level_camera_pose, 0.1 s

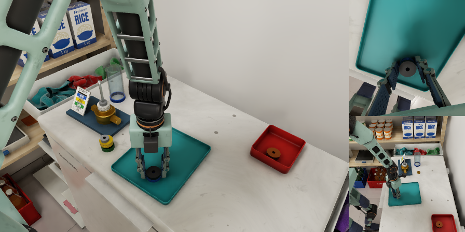R -42 579 433, 1 100 -1, 100 -1 6, 43. Base. Camera 605, 2 66 75, 100 -3 0
R489645358501600499600499506043 B500500500

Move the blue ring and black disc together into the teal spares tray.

R489645358501600499600499506051
